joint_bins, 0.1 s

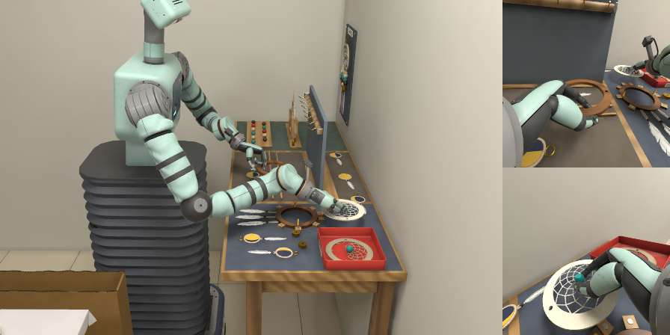R joints 27 24 -24 91 1 -67 140, 618 -213 57, 70 40 -59, 50 -87 0, 5, tips 13 27 104, 13 53 105, 6 37 56. L joints 22 37 -57 132 12 -75 133, 368 15 78, 19 -72 -67, -97 -25 -1, 5, tips 13 -26 104, 13 -51 105, 5 -37 54. Torso joints 265. Base. Camera 345 -1509 798, 0 91 -42, 100 0 0

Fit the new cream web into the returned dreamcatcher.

116 127 127 142 124 122 129 0 128 130 128 129 126 128 128 128 128 128 128 128 127 128 129 128 0 128 128 128 128 128 128 128 128 128 129 128 128 128
